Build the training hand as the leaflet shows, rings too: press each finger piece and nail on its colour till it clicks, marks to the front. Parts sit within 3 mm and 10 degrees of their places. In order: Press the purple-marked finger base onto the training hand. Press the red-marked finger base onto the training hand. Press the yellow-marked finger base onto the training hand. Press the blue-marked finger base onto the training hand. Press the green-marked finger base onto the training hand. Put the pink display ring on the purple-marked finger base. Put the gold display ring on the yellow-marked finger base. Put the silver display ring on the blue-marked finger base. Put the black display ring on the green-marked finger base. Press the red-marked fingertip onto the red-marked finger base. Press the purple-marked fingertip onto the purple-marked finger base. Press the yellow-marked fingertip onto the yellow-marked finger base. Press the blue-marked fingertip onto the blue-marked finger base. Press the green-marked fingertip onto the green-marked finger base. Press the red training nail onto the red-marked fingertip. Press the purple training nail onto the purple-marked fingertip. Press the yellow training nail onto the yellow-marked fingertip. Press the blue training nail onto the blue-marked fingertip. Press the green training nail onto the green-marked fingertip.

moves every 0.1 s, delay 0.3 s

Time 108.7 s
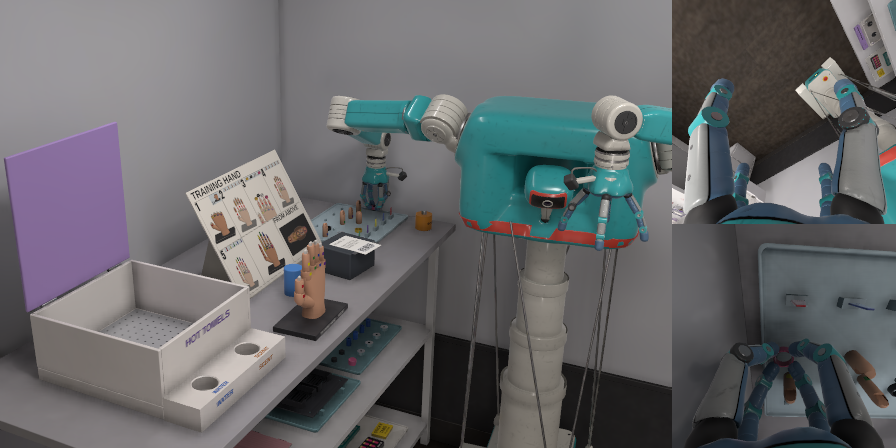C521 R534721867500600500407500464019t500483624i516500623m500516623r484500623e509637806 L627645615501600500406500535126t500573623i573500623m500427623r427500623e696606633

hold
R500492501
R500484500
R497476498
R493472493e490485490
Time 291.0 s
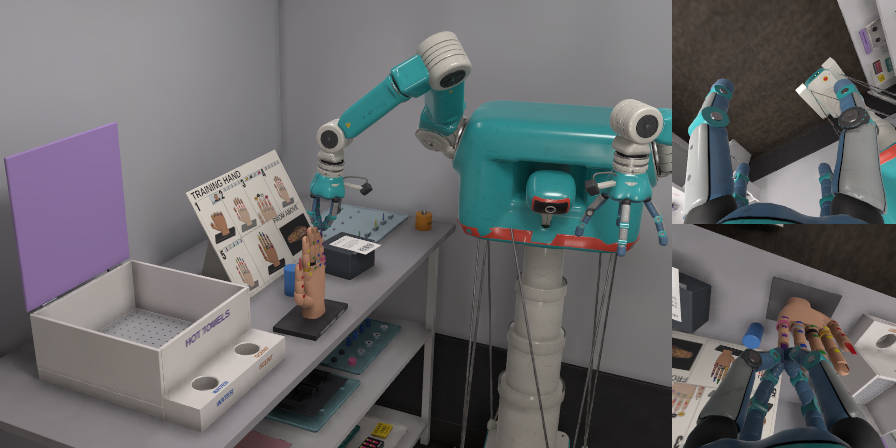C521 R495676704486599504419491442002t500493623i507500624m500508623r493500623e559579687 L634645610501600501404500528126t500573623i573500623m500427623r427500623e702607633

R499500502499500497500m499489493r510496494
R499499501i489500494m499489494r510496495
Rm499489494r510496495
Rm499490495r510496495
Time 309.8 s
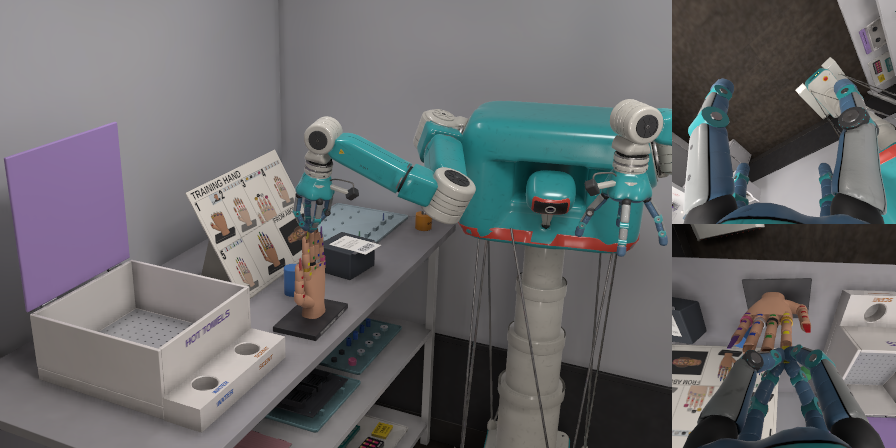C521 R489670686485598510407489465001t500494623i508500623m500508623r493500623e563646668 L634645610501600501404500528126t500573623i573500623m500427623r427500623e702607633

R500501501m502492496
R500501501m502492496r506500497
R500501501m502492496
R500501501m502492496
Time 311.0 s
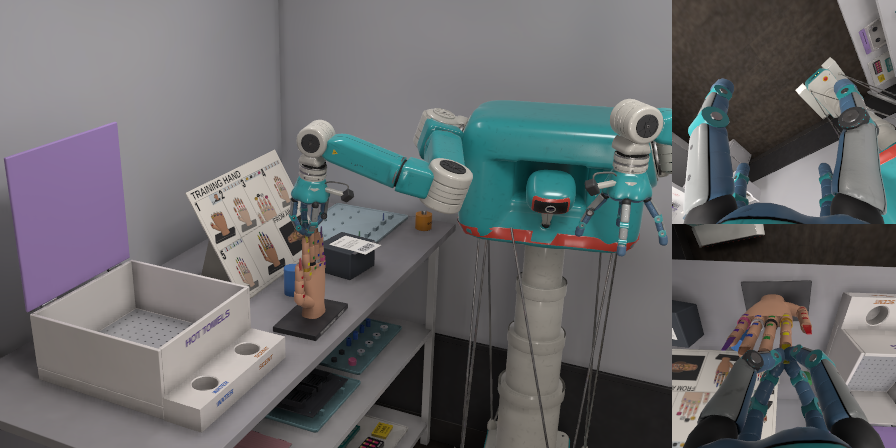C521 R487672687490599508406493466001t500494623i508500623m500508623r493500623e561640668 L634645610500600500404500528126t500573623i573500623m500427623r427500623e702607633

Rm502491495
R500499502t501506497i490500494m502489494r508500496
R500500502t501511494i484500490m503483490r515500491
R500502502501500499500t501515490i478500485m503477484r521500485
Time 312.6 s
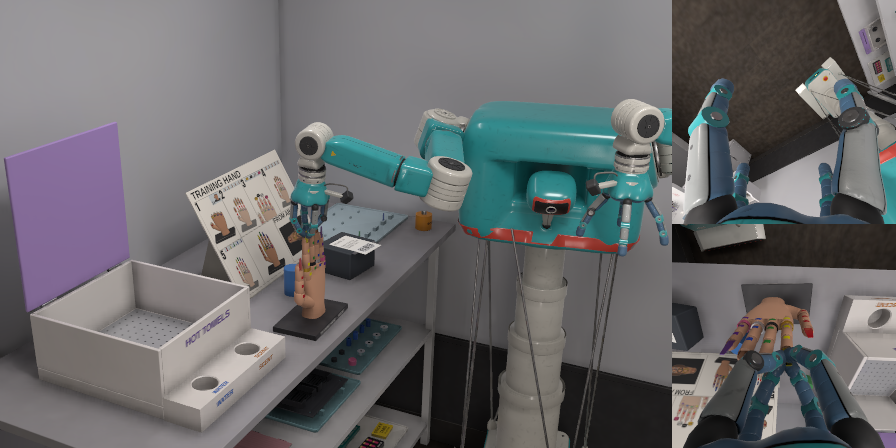C521 R487674687491599507406494466000t500496622i507500622m500507622r496500621e560639668 L635645610500600500404500528126t500573623i573500623m500427623r427500623e702607633

Rm500471477
hold
hold
R499498501
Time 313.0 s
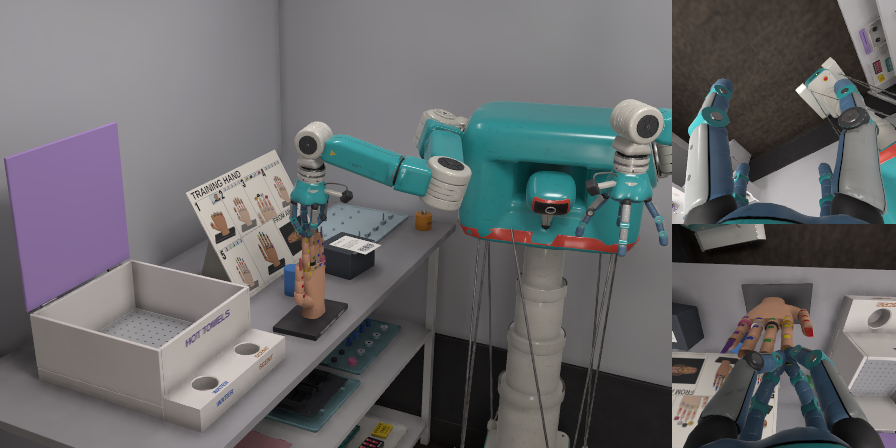C521 R487673687492599508406495466000t500496622i507500623m500507622r496500622e560639668 L635645610500600501404500528126t500573623i573500623m500427623r427500623e702607633

R499495501
hold
hold
Rr527500477
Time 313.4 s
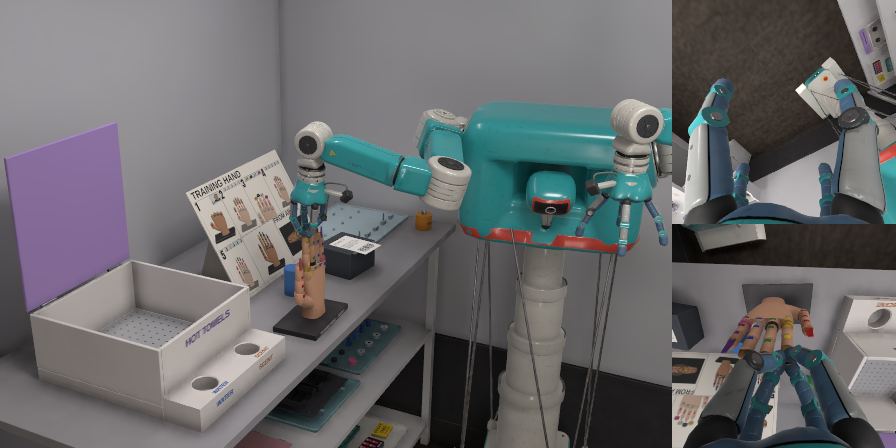C521 R487673687492599508406495466000t500496622i507500623m500507622r496500622e560638668 L634645610500600501404500528126t500573623i573500623m500427623r427500623e702607633

hold
R500499501500500500500
hold
hold
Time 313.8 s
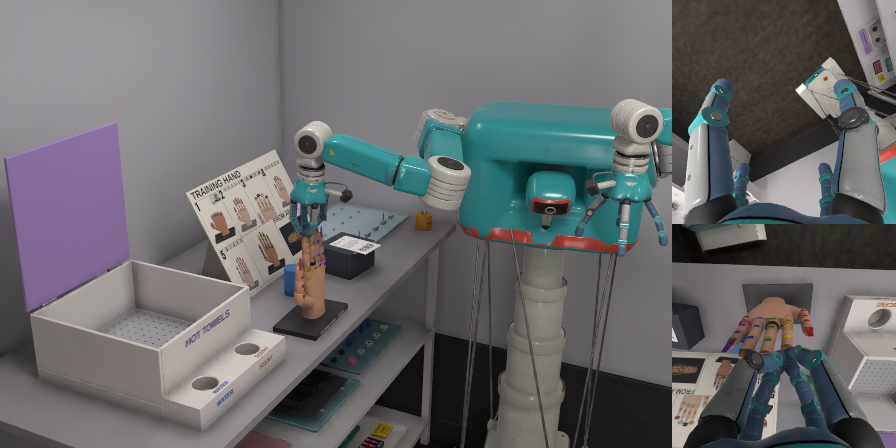C521 R487673687492599508406495466000t500496622i507500623m500507622r496500622e560638668 L634645610501600501404500528126t500573623i573500623m500427623r427500623e702607633

hold
R500499501
hold
Ri471500476r526500478
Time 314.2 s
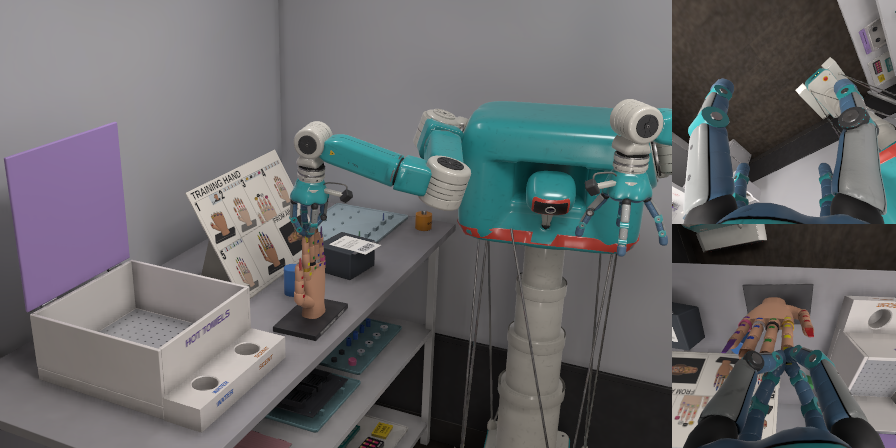C521 R487673687492599508406495466000t500496622i507500623m500507622r496500622e560638668 L634645610501600501404500528126t500573623i573500623m500427623r427500623e702607633

Rt500518485m500472477r525500478
Rt500517486i473500477m500473478r524500479
Rt500508494i487500491m500487491r512500492
Rt500498499i502500500m500502500r498500500
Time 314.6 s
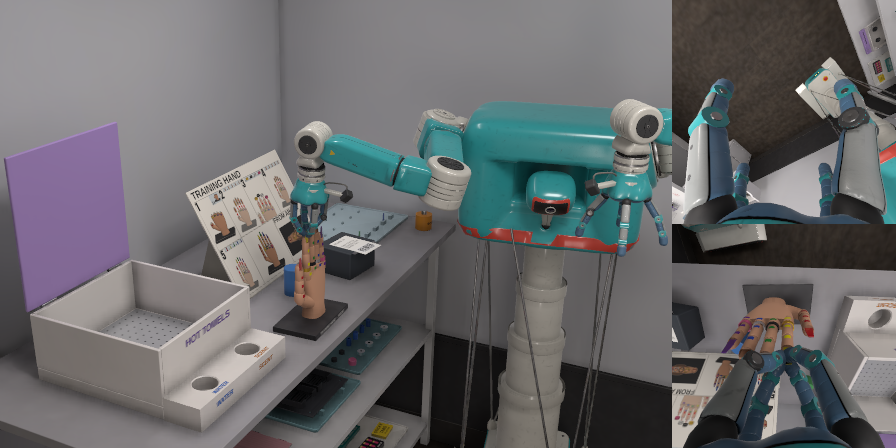C521 R487673687492599508406495466000t500496622i507500623m500507622r496500622e560638668 L634645610501600501404500528126t500573623i573500623m500427623r427500623e702607633

Rt500496500i504500501m500503500r495500501
Rt500493500i505500501m500505500r493500501
Rt500493500i506500500m500505500r493500501
Rt500491501i507500500m500506500r491500501
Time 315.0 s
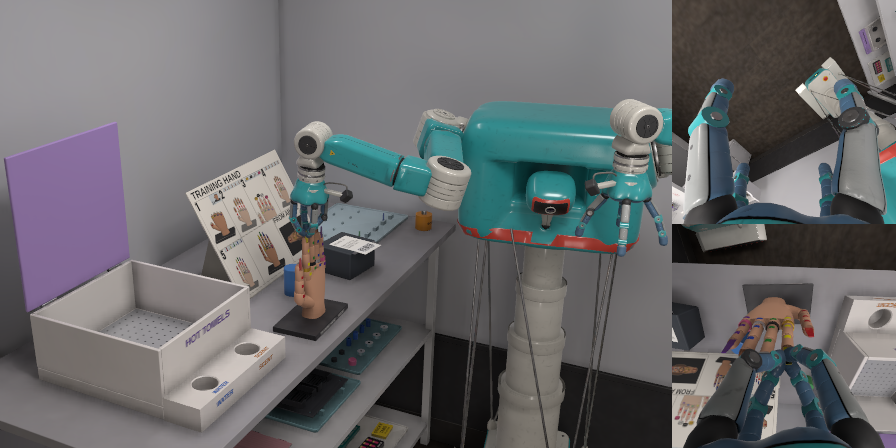C521 R487673687492599508406495466001t500494621i509500623m500509622r494500622e560638668 L634645610501600501404500528126t500573623i573500623m500427623r427500623e702607633

Rt500494501i505500500m500504501r493500501
Ri502500500
R500493501t500499501r498500501
R499484501e500487499
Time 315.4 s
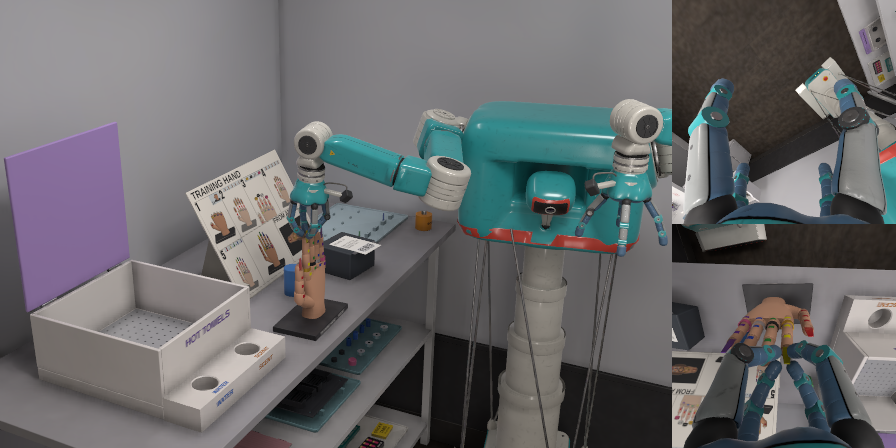C521 R487673687492599508406495466015t500485622i515500623m500514622r486500622e560638668 L634645610501600501404500528126t500573623i573500623m500427623r427500623e702607633

R499474501r501500500e501473499
R500467502t500501500e499471500
R501460503e497469502
R501453504i499500500e500460504
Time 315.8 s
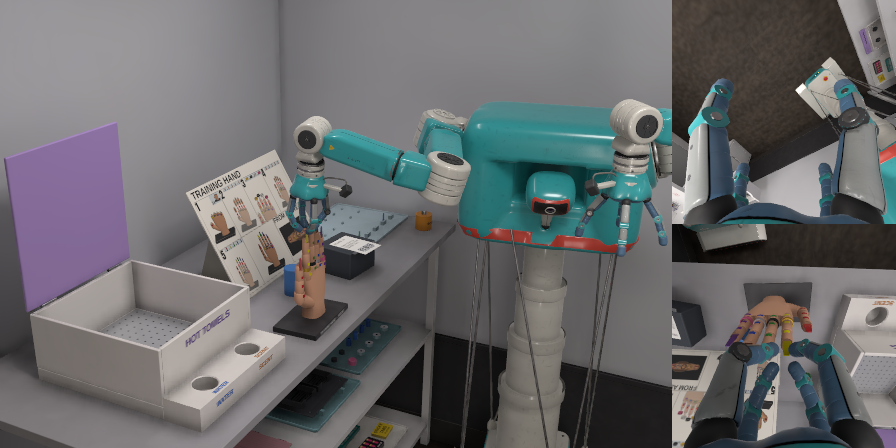C521 R487669687492599508406495466019t500483623i516500623m500516623r483500624e560636667 L634645610501600501404500528126t500573623i573500623m500427623r427500623e702607633

R502448507t500501500m500499500r501500500e500458506
R504446511499501500500e501454510
R505446516e502453513
R507448521e502457515
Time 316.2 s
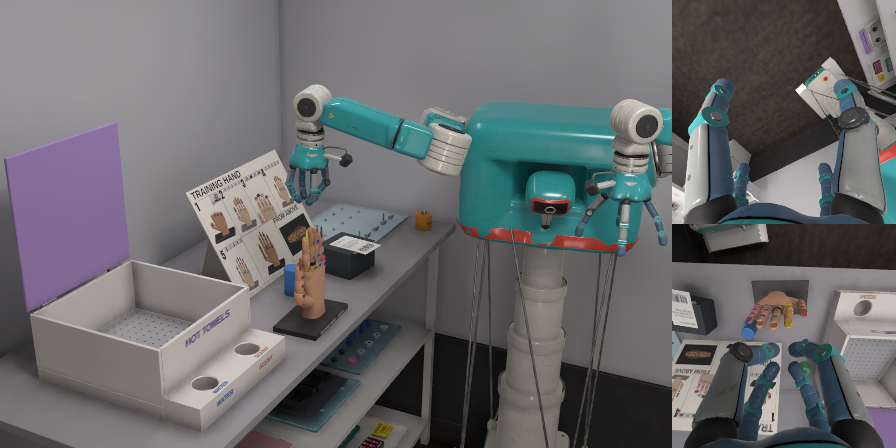C521 R487651688492599508406495466018t500484623i516500623m500516623r484500623e560620668 L634645610501600501404500528126t500573623i573500623m500427623r427500623e702607633

R509454528e503463515
R511461536e502468515
R514472543499500499500e502474514
R516483548e502479512
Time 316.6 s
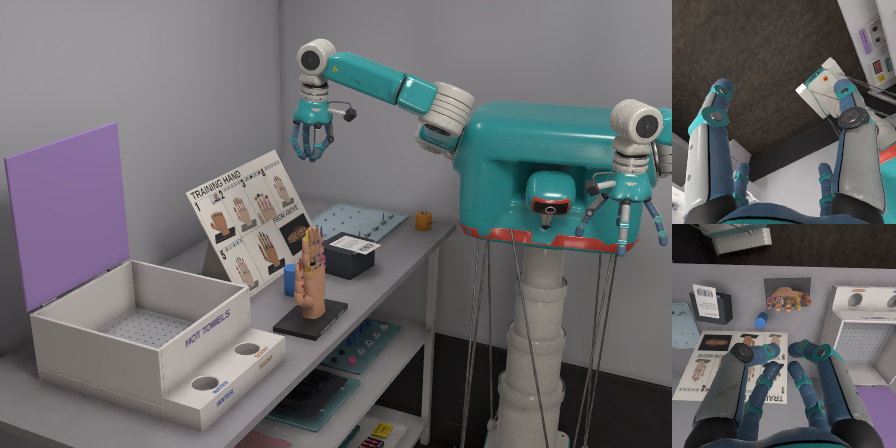C521 R490629695492599507406495466017t500485623i515500623m500515623r485500623e560601674 L634645610501600501404500528126t500573623i573500623m500427623r427500623e702607633

R517493551e501482511
R517501552e500484511
R517508551500501500500e498485511
R516514550500501499500e494486511
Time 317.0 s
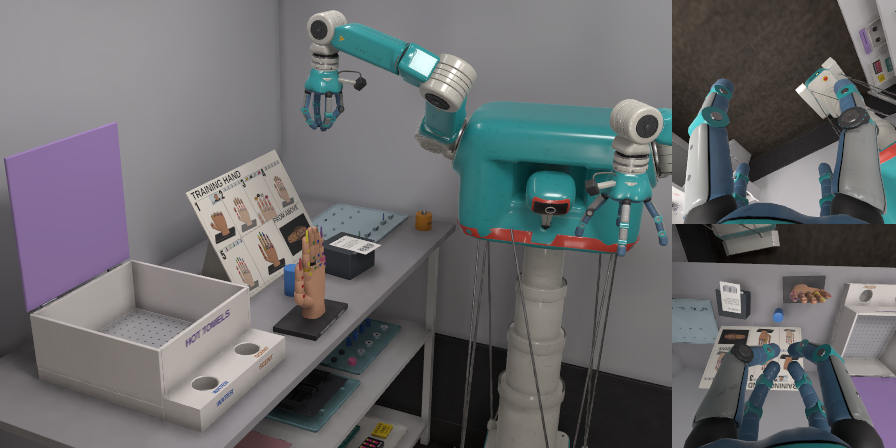C521 R495619711493600505406496467016t500485623i515500623m500515623r485500623e561589680 L634645610501600501404500528126t500573623i573500623m500427623r427500623e702607633

R516518549500500499500e491486512
R515521548e488485514
R515523547500501499500e485483517
R515524547
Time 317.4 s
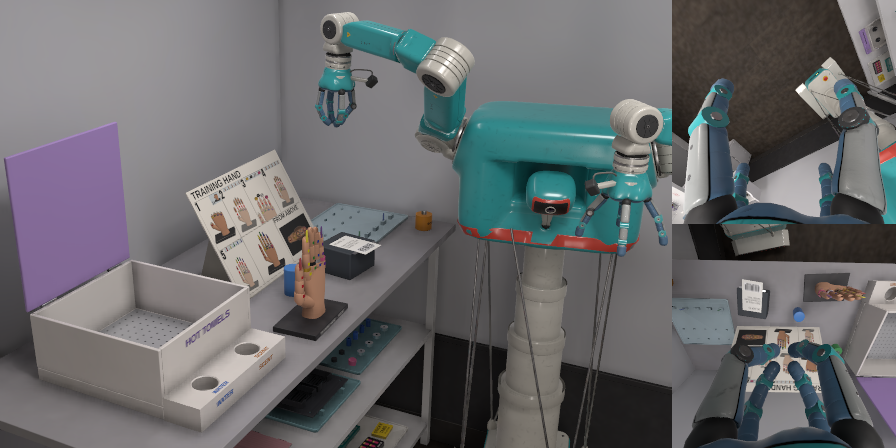C521 R503623736494600505406496467016t500485623i515500623m500515623r485500623e560581685 L634645610501600501404500528126t500573623i573500623m500427623r427500623e702607633

R515524547
R515524546500500500500e477479531
R515524546e477477539
R515524546500501500500e475480544
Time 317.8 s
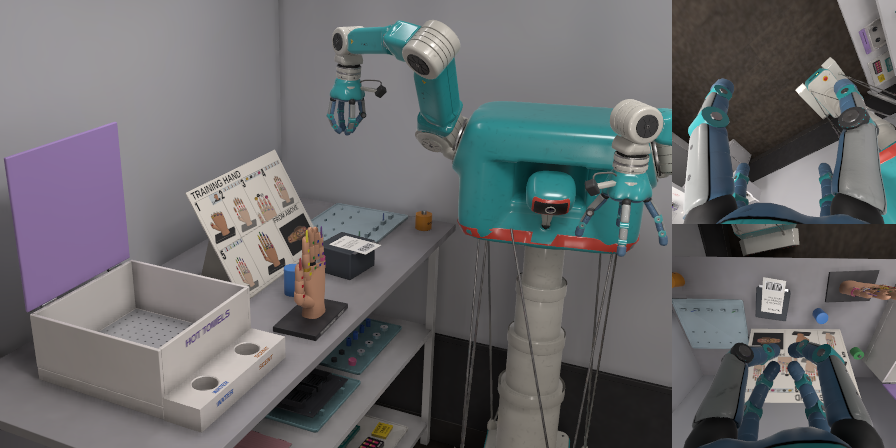C521 R510634757496600504405497468016t500485623i515500623m500515623r485500623e553574693 L634645610501600501404500528126t500573623i573500623m500427623r427500623e702607633

R515525547500501499500e474483549
R515525547e476485555
R515524546500500500500e476490557
R515524547499500500500e467501555
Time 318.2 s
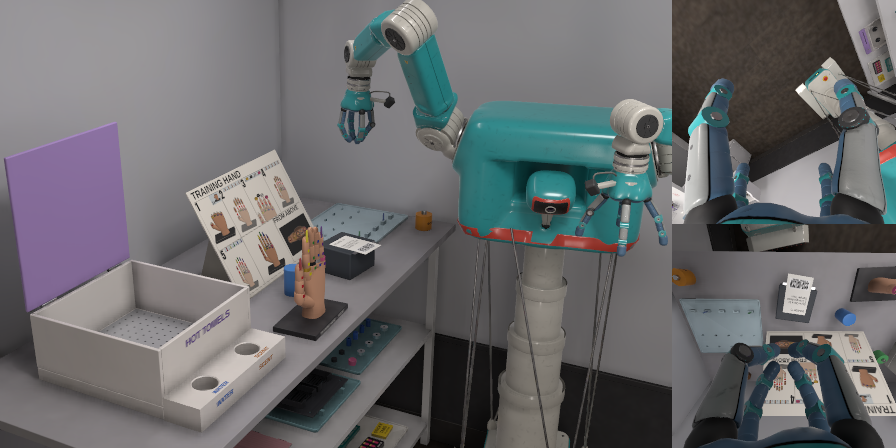C521 R517645776496600503405497468016t500485623i515500623m500515623r485500623e543564709 L634645610501600501404500528126t500573623i573500623m500427623r427500623e702607633

R514525547e459513551
R514525546501501499500e457522549
R515525546e458529550
R515525546500500500500e459538551
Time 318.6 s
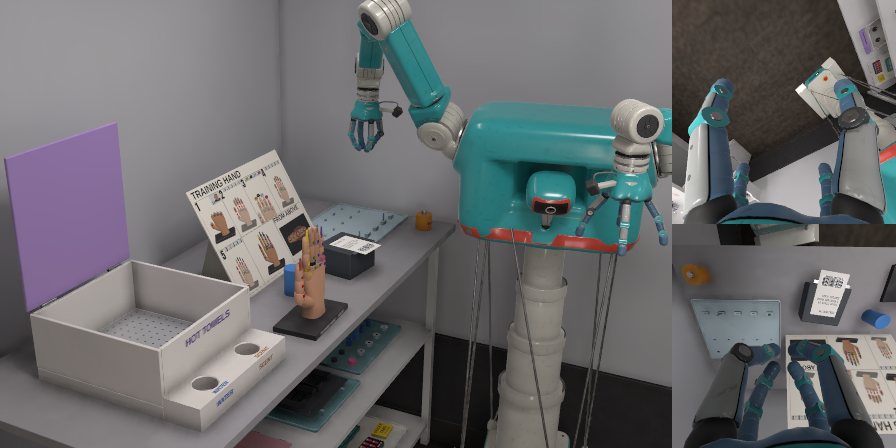C521 R524656796497600501405497468016t500485623i515500623m500515623r485500623e530560734 L635645610500600501404500528126t500573623i573500623m500427623r427500623e702607633

R515526546e460550549
R515526545500500499500e461563546
R514529543e465577544
R513534541e474585540
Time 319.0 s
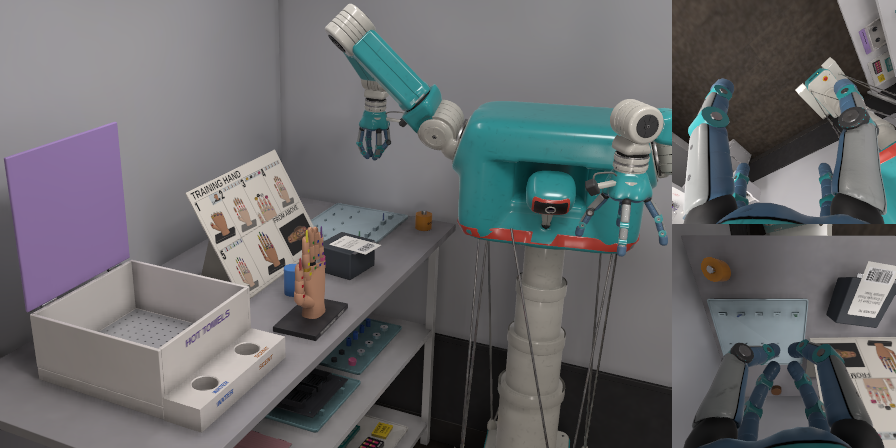C521 R530668816498600501405498469016t500485623i515500623m500515623r485500623e511573756 L634645610500600501404500528126t500573623i573500623m500427623r427500623e702607633

R513539536500500500500e489577536
R512543530e500563531
R510545523500501500500e506549525
R506547517
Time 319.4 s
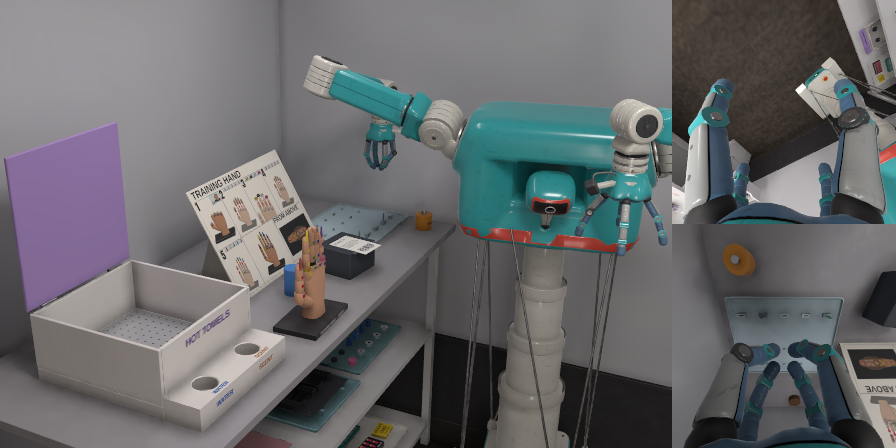C521 R536681835499600501405500468016t500485623i515500623m500515623r485500623e496605775 L634645610501600501404500528126t500573623i573500623m500427623r427500623e702607633

R504542511500501500500
R502536505e506519509
R501526502e504511505
R500517501e502508502
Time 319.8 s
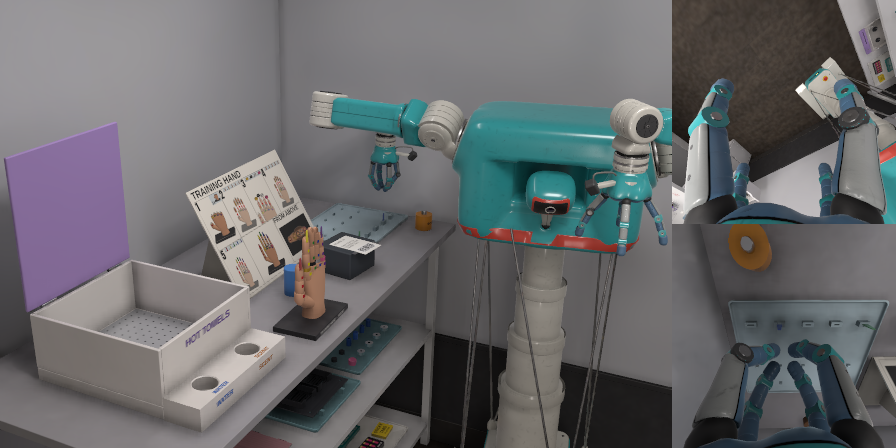C521 R539701845499600500405499469016t500485623i515500623m500515623r485500623e498628786 L634645610501600501404500528126t500573623i573500623m500427623r427500623e702607633

R500510501e501504501
hold
hold
hold
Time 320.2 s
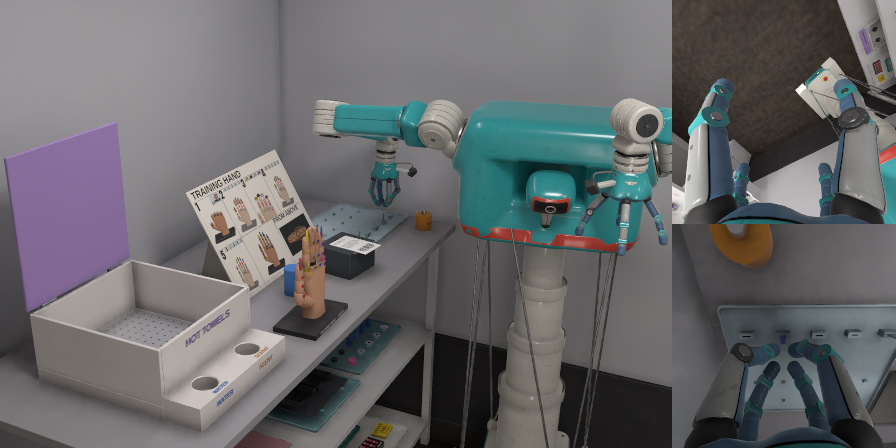C521 R540712846499600500405499469016t500485623i515500623m500515623r485500623e500635789 L634645610501600500404500528126t500573623i573500623m500427623r427500623e702607633

R500499500
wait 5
R500505501m500501500
R500512501500500499500
R500515501e503503504
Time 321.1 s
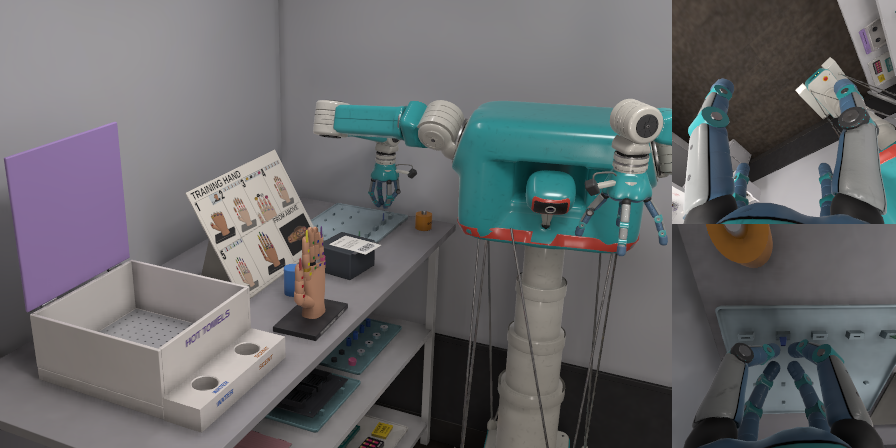C521 R540712846499600500405499469016t500485623i515500623m500515623r485500623e500635789 L634645610501600500404500528126t500573623i573500623m500427623r427500623e702607633

R500514500
R500511500
R500508500
R500504500
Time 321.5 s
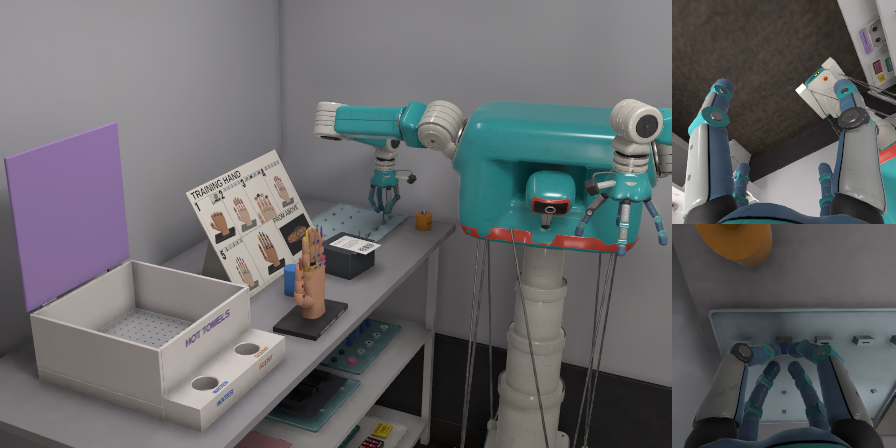C521 R540718846500600500405500469017t500485623i515500623m500516623r485500623e501637790 L634645610501600500404500528126t500573623i573500623m500427623r427500623e702607633

hold
hold
hold
hold
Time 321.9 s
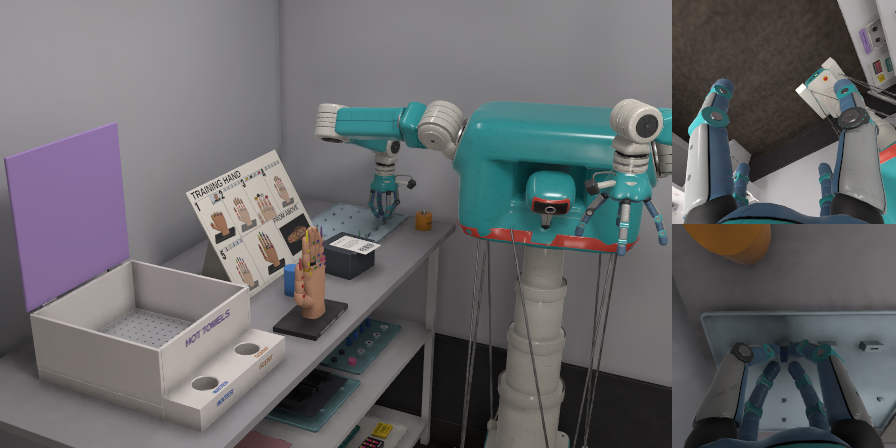C521 R540721846500600500405500469017t500485623i515500623m500516623r485500623e502638791 L634645610501600500404500528126t500573623i573500623m500427623r427500623e702607633

Rt500504500i495500500m500495500r505500500
hold
Rt500504500i495500500m500495500r505500500
Rt500504501i494500500m500494500r506500500
Rt500504500i494500500m500495500r506500500
Rt500505500i494500500m500494500r506500500
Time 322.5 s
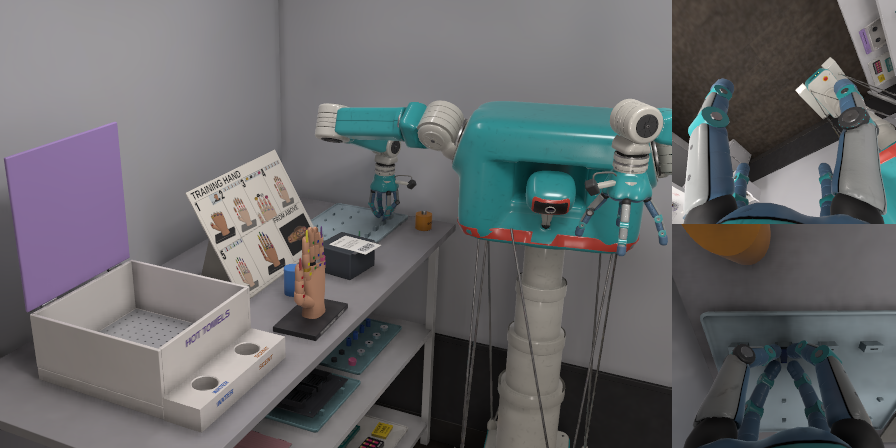C521 R540721846500600500405500469012t500487623i513500623m500513623r487500623e502638791 L634645610501600500404500528126t500573623i573500623m500427623r427500623e702607633

Rt500506499i497500499m500494499
R500499501t500503498i494500497m500495497r506500497
Rt500506496i489500493m500490493r511500493
Rt500507495i487500492m500488492r513500492
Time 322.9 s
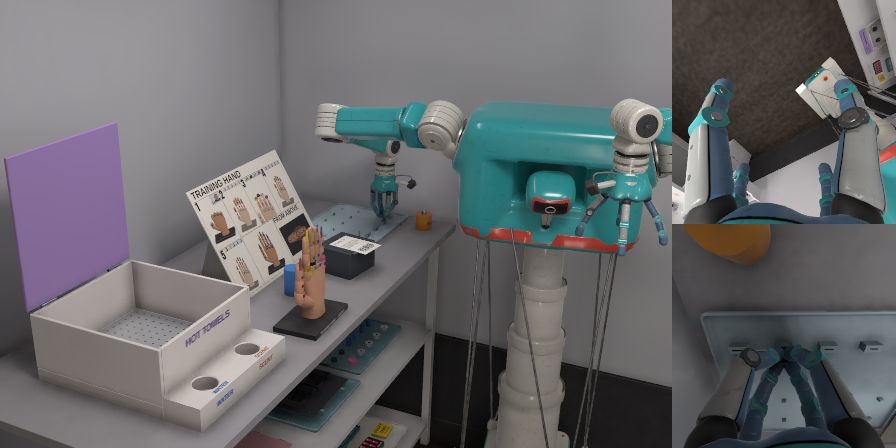C521 R540721846500600500405500469004t500491624i508500624m500509624r492500624e501638791 L634645610501600500404500528126t500573623i573500623m500427623r427500623e702607633

Ri488500493m500489494r512500493
Rr511500493e501491503
Re504486508
Re503486506
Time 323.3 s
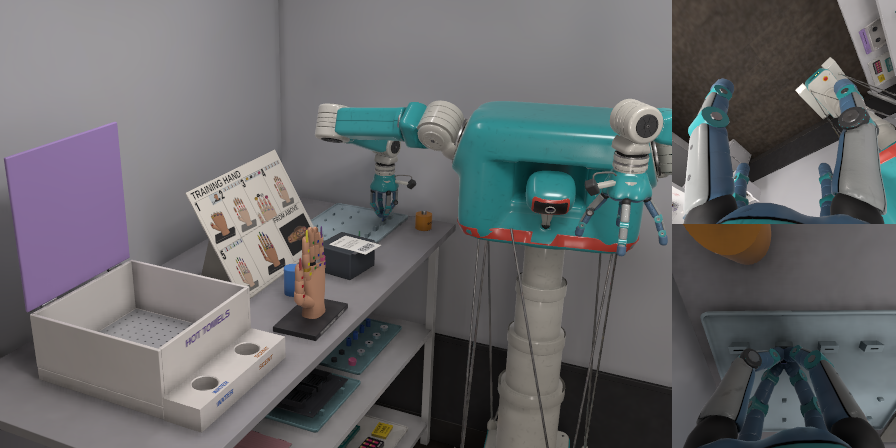C521 R540721846500600500405500469002t500492623i507500624m500507623r493500624e502638791 L634645610501600500404500528126t500573623i573500623m500427623r427500623e702607633

Re503488506
Re504488506 Le500500500
Re505488505
Re504489505 Le499499500
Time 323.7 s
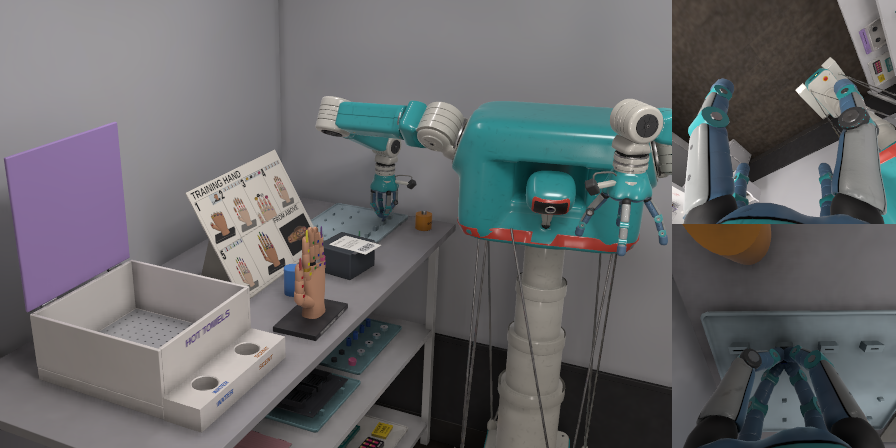C521 R540721846500600500405500469002t500492623i507500623m500507623r493500623e503634793 L634645610501600500404500528126t500573623i573500623m500427623r427500623e702607633

Re504490504
Re505490505
Re506489506
Re506490506
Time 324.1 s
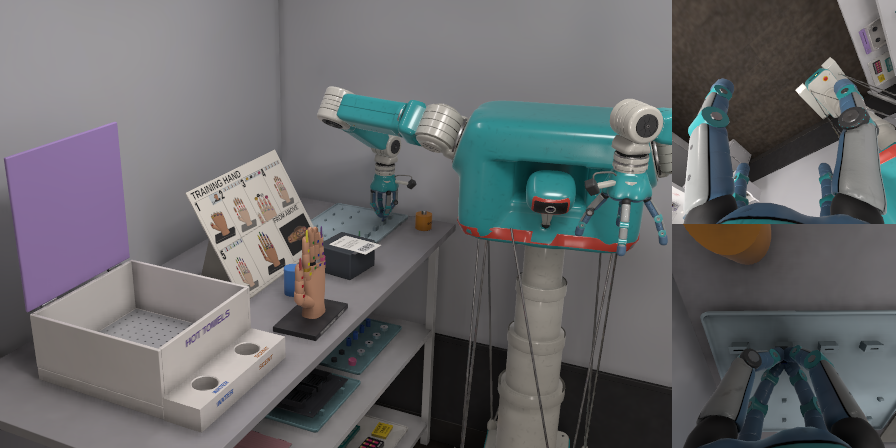C521 R540721846500600500405500469001t500492623i507500623m500507623r493500623e504629795 L634645610501600500404500528126t500573623i573500623m500427623r427500623e702607633

Re506489505
Re507490506
R500496500
R500489500500499500500e500491498
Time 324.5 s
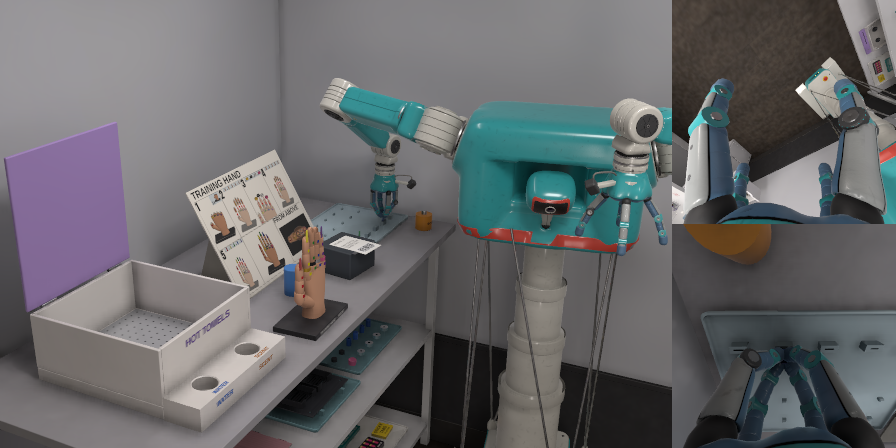C521 R540721846500600500405500469001t500492623i507500623m500507623r493500623e507624798 L634645610501600500404500528126t500573623i573500623m500427623r427500623e702606633

R499480499
R497471498
R489468492
R478468484500500501500
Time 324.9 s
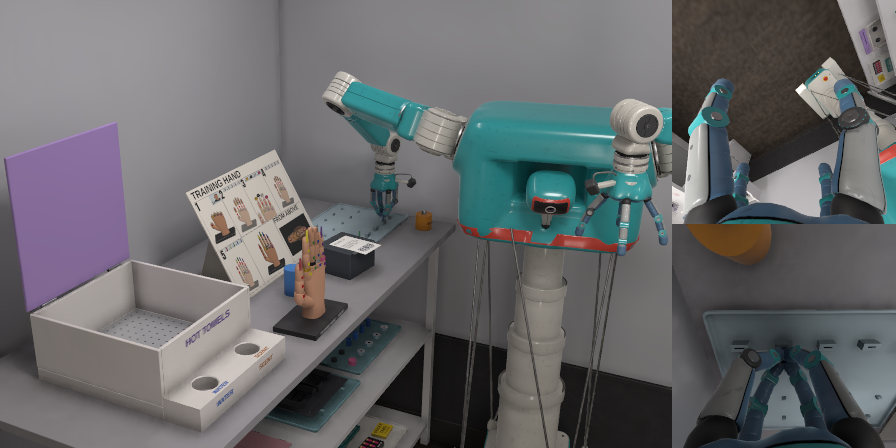C521 R540719846500600500405500469002t500492623i507500623m500507623r493500623e508620799 L634645610501600500404500528126t500573623i573500623m500427623r427500623e702607633

R469470476
R464473472500500501500
R461475471500499501500
R461477471500499501500
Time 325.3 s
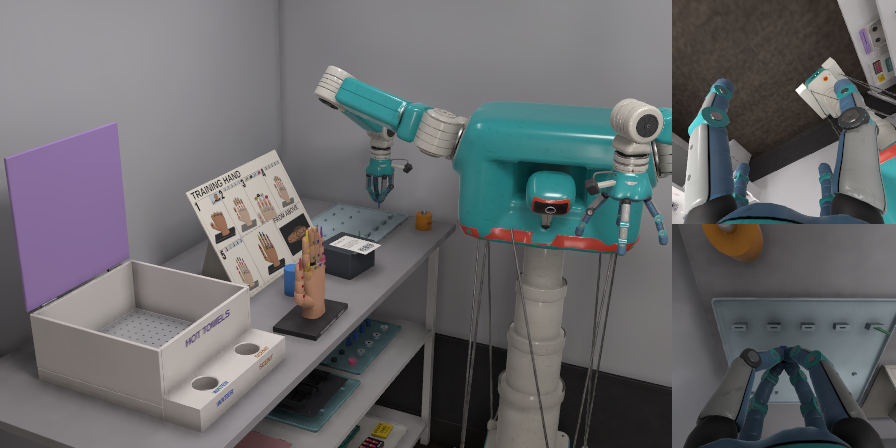C521 R534706842499600501405499469002t500492623i507500623m500507623r493500623e502615789 L634645610501600500404500528126t500573623i573500623m500427623r427500623e702607633

R461477471500500502500
R461476471500500502500
R462476470
R463476470500499501500
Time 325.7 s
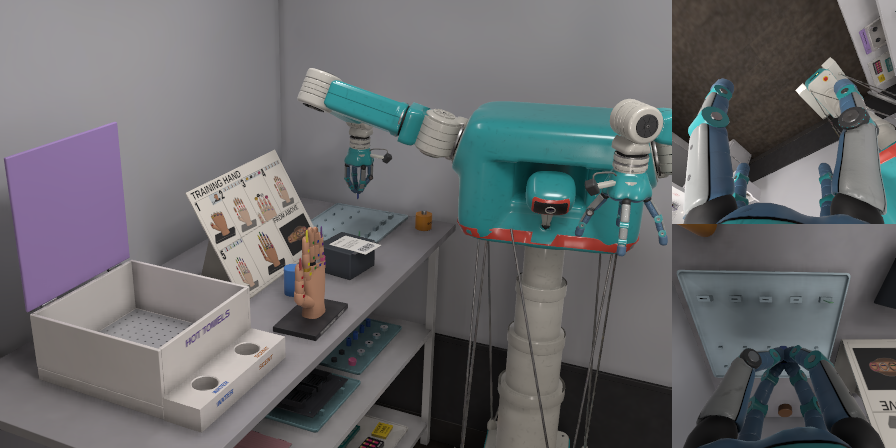C521 R518695829498600501405498468002t500492623i507500623m500507623r493500623e492612768 L634645610501600500404500528126t500573623i573500623m500427623r427500623e702607633

R464477467501499502500
R467477463
R472478460500500502500
R478479457500499502500e510502451
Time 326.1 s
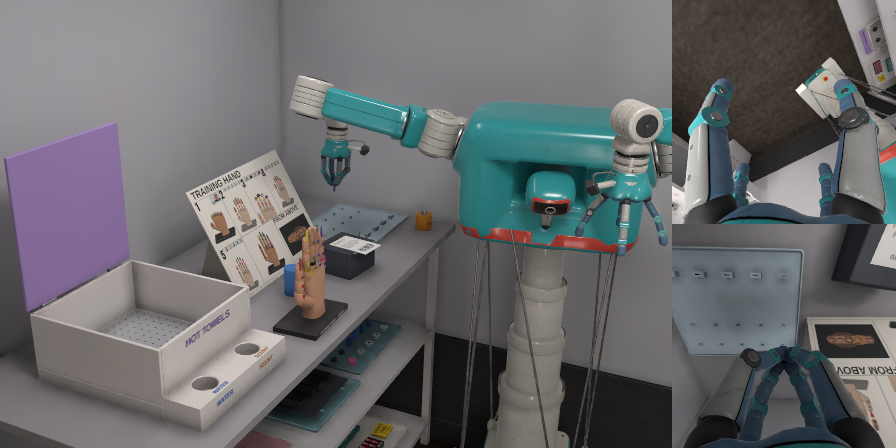C521 R501685816496600502406497467002t500492623i507500623m500507623r493500623e489612746 L634645610501600500404500528126t500573623i573500623m500427623r427500623e702607633

R483480454500499502500e514503449
R488482451501499502500
R495484449
R500485448500500501500
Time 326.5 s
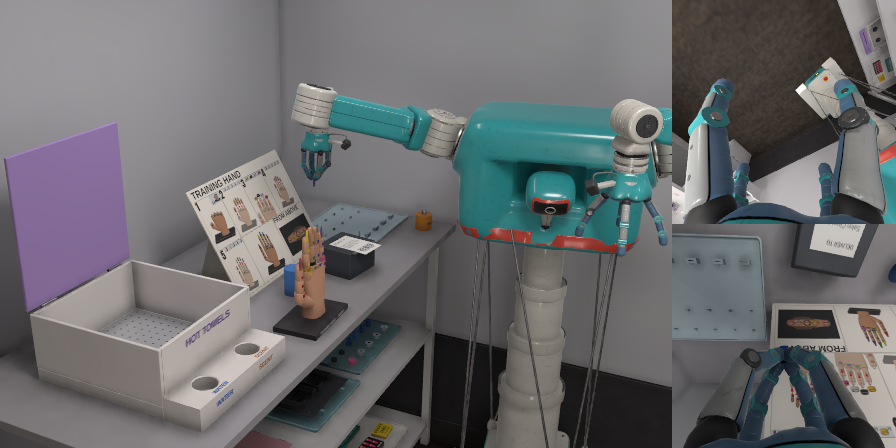C521 R488676798493600504406494467002t500492623i507500623m500507623r493500623e492612724 L634645610501600500404500528126t500573623i573500623m500427623r427500623e702607633

R503487449500500502500
R505488449500499502500
R507488448500499501500
R507488448501500501500
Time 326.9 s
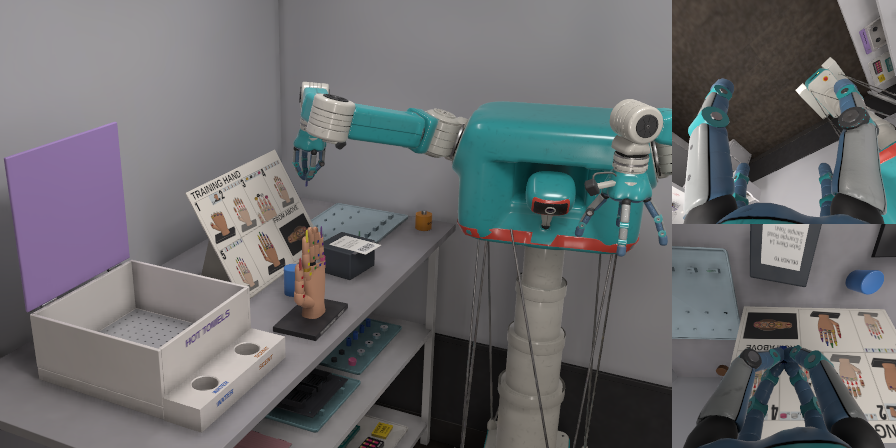C521 R485669775490599505406493466002t500492623i507500623m500507623r493500623e503613701 L634645610501600500404500528126t500573623i573500623m500427623r427500623e702607633

R507488448
R507489447500499501500
R507489448500499502500
R507488448
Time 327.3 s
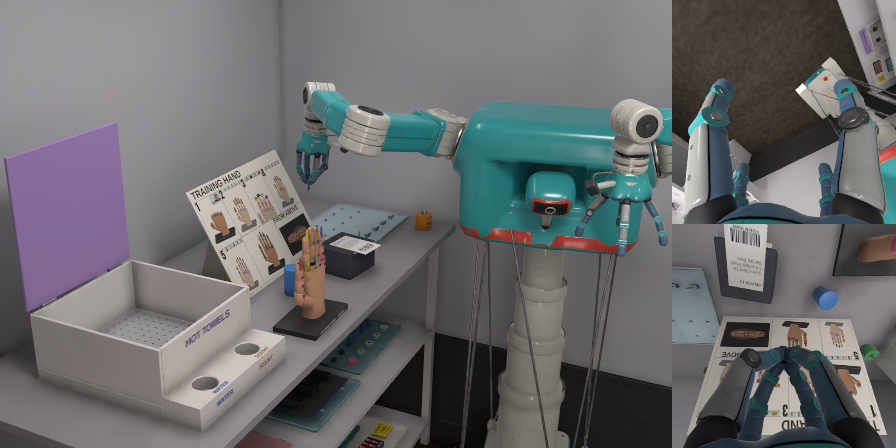C521 R487664752487599506407490465002t500492623i507500623m500507623r493500623e522616682 L634645610501600500404500528126t500573623i573500623m500427623r427500623e702607633

R507488448500499501500
R507488448
R507489449501500501500
R506491451e529521495
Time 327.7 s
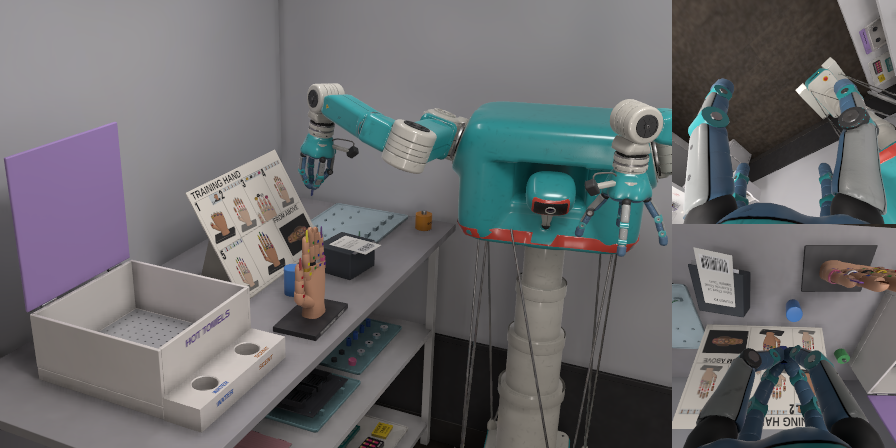C521 R490660732485599507407488464002t500492623i507500623m500507623r493500623e544620671 L634645610501600500404500528126t500573623i573500623m500427623r427500623e702607633

R505499459m500489494r510500495e516533497
R503511471e506542499
R502517484e500538502
R502517494e498530503
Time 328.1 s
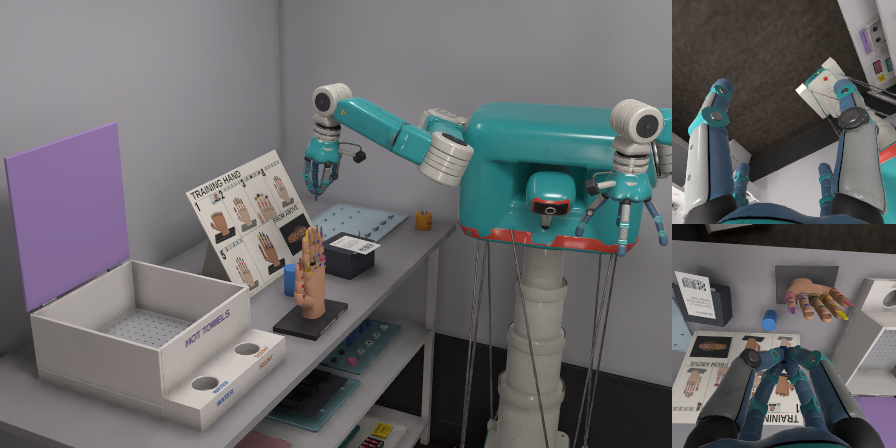C521 R493656706483598508408487464002t500492623i507500623m500507623r493500623e561627668 L634645610501600500404500528126t500573623i573500623m500427623r427500623e702607633

R501510499e499517502
R500504501
hold
R500499502
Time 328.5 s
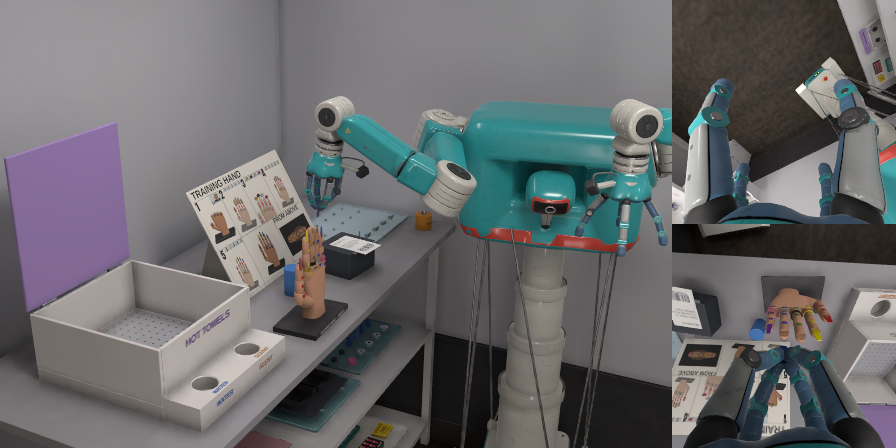C521 R494662697483598508408487464002t500492623i507500623m500507623r493500624e562643668 L634645610501600501404500528126t500573623i573500623m500427623r427500623e702606633

hold
hold
hold
R501500501500498501500
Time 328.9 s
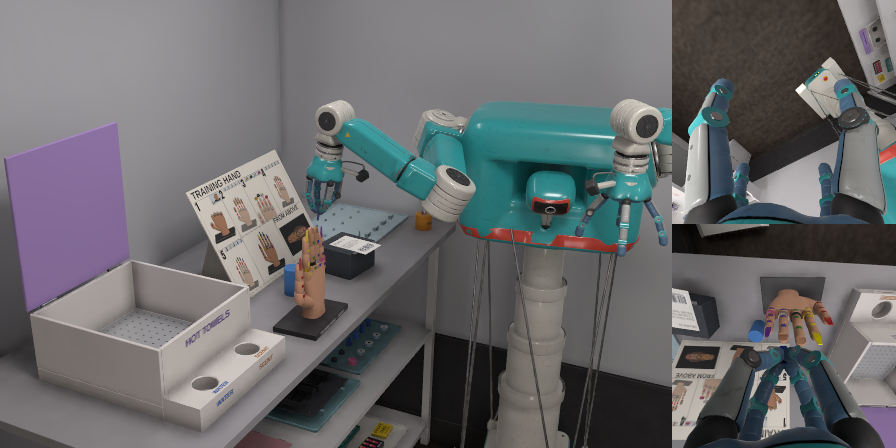C521 R494663697483598508408487464002t500492623i507500623m500507623r493500624e562644668 L634645610501600501404500528126t500573623i573500623m500427623r427500623e702607633

R501502501500497501500
R501503501500497501500
R501502501500497501500e499509502
R501502501500497501500
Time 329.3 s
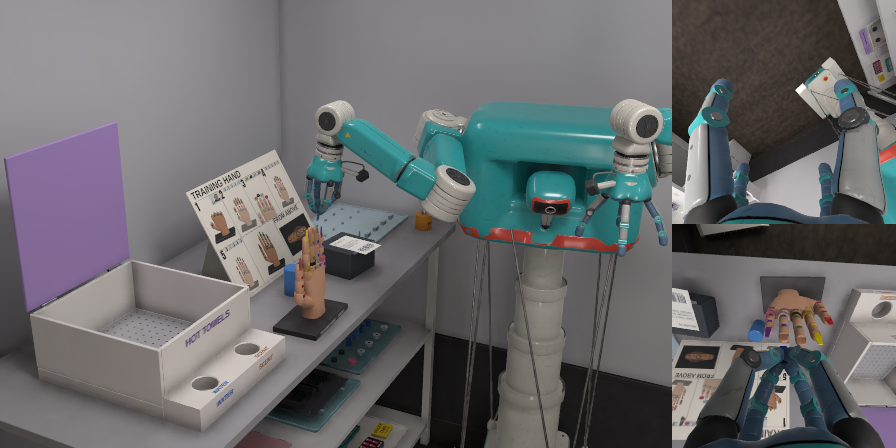C521 R494663697483598508408487463002t500492623i507500623m500507623r493500624e563645668 L634645610501600501404500528126t500573623i573500623m500427623r427500623e702607633

R501503501500498500500
R500503501
R500503501500499500500
R500503501
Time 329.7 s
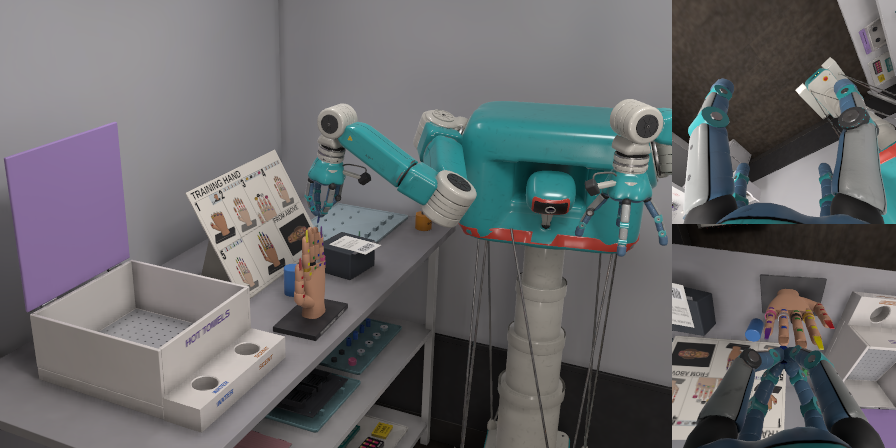C521 R494665697481598507410486458002t500492623i507500623m500507623r493500624e563648669 L634645610501600501404500528126t500573623i573500623m500427623r427500623e702606633

R501503501
R500503501
R499503502
R498502502
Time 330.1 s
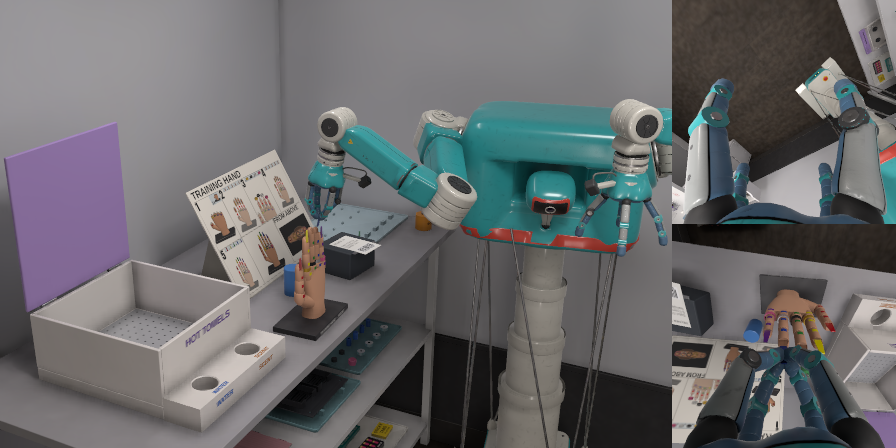C521 R494667697481598507411486457002t500492623i507500623m500507623r493500624e563649669 L634645610501600501404500528126t500573623i573500623m500427623r427500623e702607633

R497501503e499496499
R497501503e500495499
R497501502
hold
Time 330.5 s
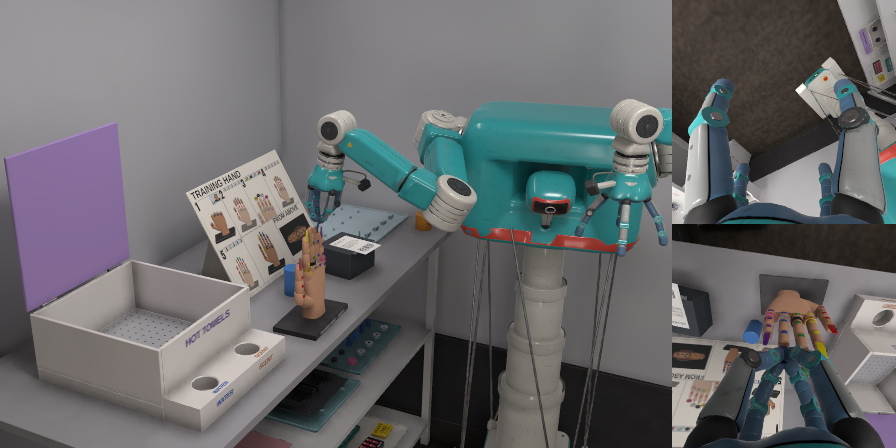C521 R494669697481598507411486457002t500492623i507500623m500507623r493500624e563650669 L634645610501600501404500528126t500573623i573500623m500427623r427500623e702607633

R500501501
R500501501
R500502501
hold
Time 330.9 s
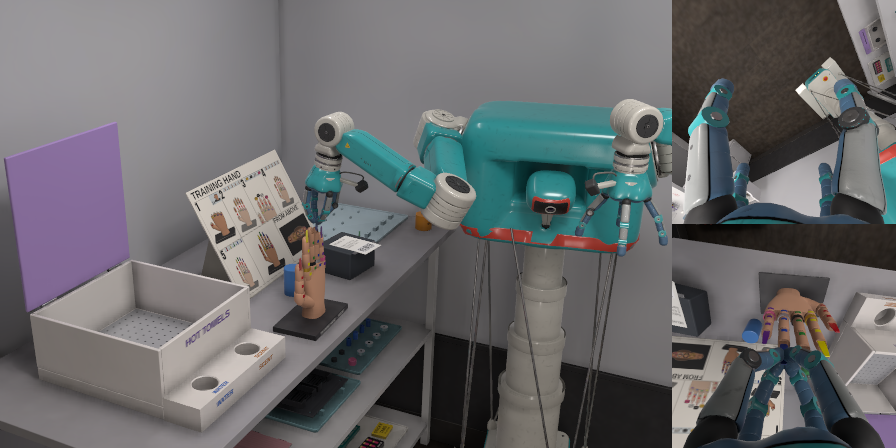C521 R493669698481598507411486457002t500492623i507500623m500508623r493500624e563649669 L634645610501600501404500528126t500573623i573500623m500427623r427500623e702606633

R500501501
R500501502499500499500
R499500502498500497500e496491498
R498499502498500496500e495485497
